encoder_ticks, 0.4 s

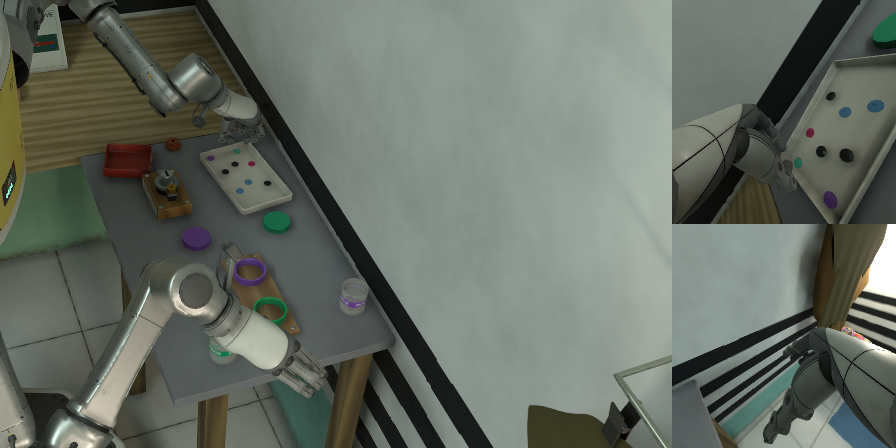R joints 17 37 -26 136 9 -97 94, 570 -240 1014, 32 38 -87, 77 -64 0, 104, tips 9 -10 133, 25 112 135, 7 113 135, -11 113 131. L joints 4 78 -45 115 11 -53 70, 492 521 837, -3 25 -97, -99 -13 0, 6, tips 17 -34 123, 19 -67 123, 7 -47 80, -11 -43 71. Torso joints 787. Camera 454 -1177 2162, 12 73 -67, 99 -6 12
2243,2468,1752,3594,2151,944,3121,104,9,-10,133,25,112,135,7,113,135,-11,113,131,2096,2935,1538,3354,2176,1446,2840,6,17,-34,123,19,-67,123,7,-47,80,-11,-43,71,787

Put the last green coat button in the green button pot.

2243,2468,1752,3594,2152,944,3121,104,9,-10,133,25,112,135,7,113,135,-11,113,131,2094,2917,1537,3348,2167,1425,2853,7,18,-34,123,19,-66,123,7,-47,80,-11,-43,70,787
